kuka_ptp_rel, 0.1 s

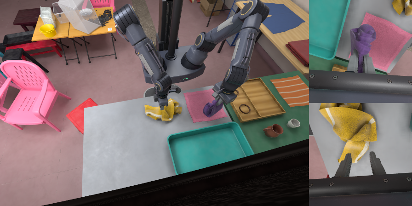R joints -2 25 7 116 -32 47 -57, 398 -178 152, 0 0 -100, 100 0 0, 39. L joints -8 32 13 90 -28 68 -41, 487 122 232, 0 0 -100, -96 -29 0, 9. Torso joints 506. Base. Camera 839 -317 951, -50 11 -86, 20 98 1

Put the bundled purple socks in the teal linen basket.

L: PTP_REL {A1 1.02, A2 0.71, A3 -0.03, A4 -1.72, A5 -0.49, A6 0.30, A7 -2.52}
L: GRIP(4.3)
